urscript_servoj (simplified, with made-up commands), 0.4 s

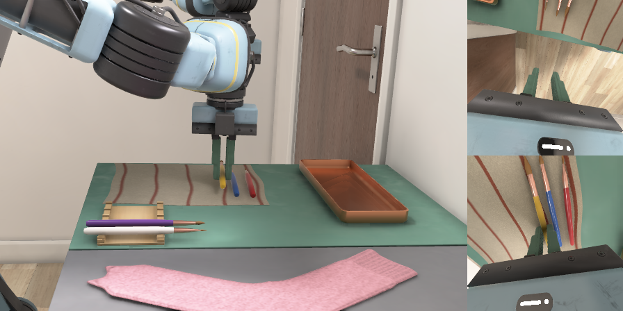R joints 87 14 -85 85 68 -87 -16, 481 -25 29, 0 0 -100, 100 -7 0, 10. L joints 103 38 -89 96 84 -87 -33, 511 189 127, 0 0 -100, -100 1 0, 26. Torso joints 456. Base. Camera 385 -1066 339, 11 96 -26, 99 -10 4
right: servoj([1.5221, 0.2443, -1.4875, 1.4774, 1.1788, -1.5166, -0.2755])
right: rq_move(233)
left: servoj([1.7916, 0.6646, -1.5536, 1.6770, 1.4603, -1.5171, -0.5674])
left: rq_move(195)
set_torso([0.456])
set_base([0.000, 0.000, 0.0000])

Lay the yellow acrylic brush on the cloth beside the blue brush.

right: servoj([1.5077, 0.2420, -1.5038, 1.4631, 1.1619, -1.4856, -0.3020])
right: rq_move(197)
left: servoj([1.7924, 0.6653, -1.5528, 1.6774, 1.4609, -1.5175, -0.5675])
set_base([0.000, 0.000, -0.0001])
